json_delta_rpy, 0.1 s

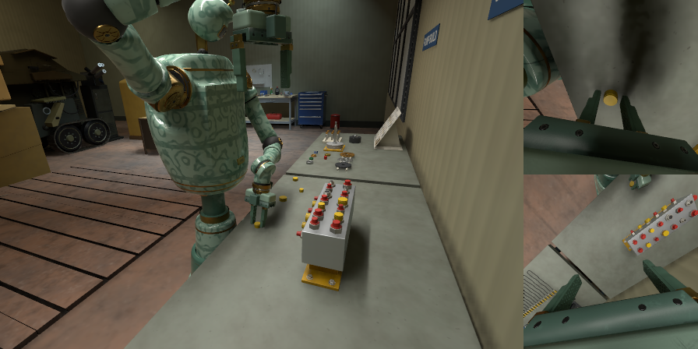R 382 -333 1383, 0 0 -100, 42 91 0, 110. L 223 -51 879, -6 -21 -98, 97 -26 -1, 35. Base. Camera 588 -859 1395, -36 87 -34, 93 37 -4

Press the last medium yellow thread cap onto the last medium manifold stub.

{"left": {"position": {"x": -0.2, "y": 0.0, "z": 0.5}, "rotation": {"roll": -0.1, "pitch": 0.5, "yaw": 0.0}, "grip": 0.00}}
